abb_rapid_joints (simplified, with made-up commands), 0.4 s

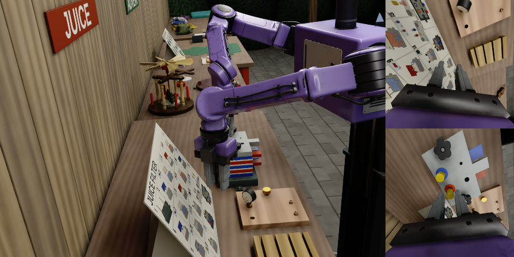R joints 114 31 62 113 -52 -82 38, 428 -78 1022, 0 0 -100, -86 51 0, 27. L joints 112 40 59 88 81 88 -124, 564 222 1031, 1 0 -100, -65 76 0, 30. Torso joints 833. Base. Camera 817 1016 1548, -23 -89 -40, -96 28 -8
T_ROB_R: MoveAbsJ [114.3,31.1,62.1,113.1,-52.5,-81.7,38.5], v10, fine, tool0;
T_ROB_R: g_MoveTo 27.0;
T_ROB_L: MoveAbsJ [111.7,39.8,58.7,87.6,81.5,88.3,-124.3], v10, fine, tool0;
T_ROB_L: g_MoveTo 29.6;
Set_torso [832.9];
Set_base [0.0,0.0,0.0];

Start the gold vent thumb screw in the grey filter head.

T_ROB_R: MoveAbsJ [119.3,45.3,59.7,121.7,-51.7,-86.0,34.8], v150, fine, tool0;
T_ROB_L: MoveAbsJ [113.3,43.2,60.0,107.7,76.9,86.2,-88.2], v300, fine, tool0;
T_ROB_L: g_MoveTo 32.6;
Set_base [-0.1,0.0,0.0];
